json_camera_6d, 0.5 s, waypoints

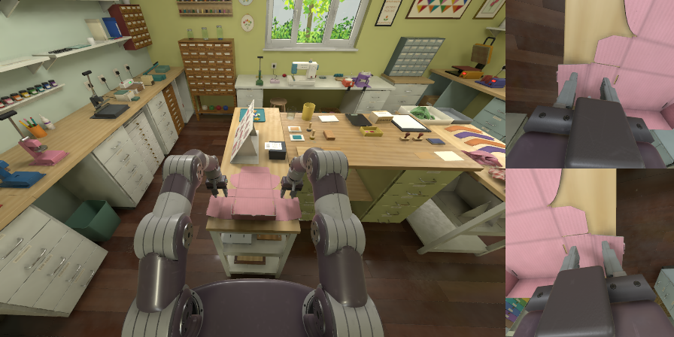R 180 140 881, -9 69 72, 100 7 5, 45. L -167 135 886, 8 70 71, 100 -4 -7, 45. Base. Camera 769, 0 -72 -70
{"right": {"position": [0.180, 0.140, 0.881], "rotation": [0.015, -0.720, 0.694, 0.996, 0.070, 0.052], "gripper": 0.045}, "left": {"position": [-0.167, 0.135, 0.886], "rotation": [0.019, -0.713, 0.701, 0.997, -0.042, -0.071], "gripper": 0.045}, "base": [0.000, 0.000, 0.000]}

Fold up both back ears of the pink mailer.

{"right": {"position": [0.168, 0.139, 0.937], "rotation": [0.015, -0.733, 0.681, 0.996, 0.074, 0.057], "gripper": 0.045}, "left": {"position": [-0.154, 0.134, 0.941], "rotation": [0.023, -0.726, 0.687, 0.996, -0.044, -0.079], "gripper": 0.045}, "base": [0.000, 0.000, -0.001]}
